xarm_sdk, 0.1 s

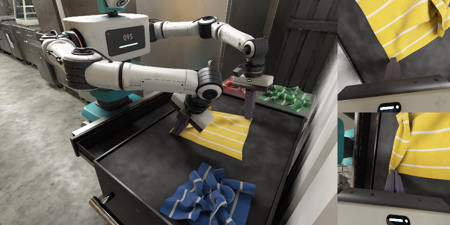R 482 -108 981, -46 17 -87, 88 0 -47, 2. L 647 155 978, 14 -2 -99, -97 18 -14, 0. Base. Camera 780 -538 1382, -52 67 -53, 79 61 0
right.set_servo_cartesian([482.2, -108.0, 980.9, -151.7, -8.7, 85.2])
right.set_gripper_position(11)
left.set_servo_cartesian([646.6, 154.9, 977.5, -172.1, 0.3, -100.2])
left.set_gripper_position(0)
base.move(0.0, 0.0, 0.0)

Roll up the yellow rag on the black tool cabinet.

right.set_servo_cartesian([482.0, -108.0, 981.1, -151.7, -8.7, 85.2])
right.set_gripper_position(0)
left.set_servo_cartesian([632.7, 151.0, 997.5, -172.4, -0.7, -97.2])
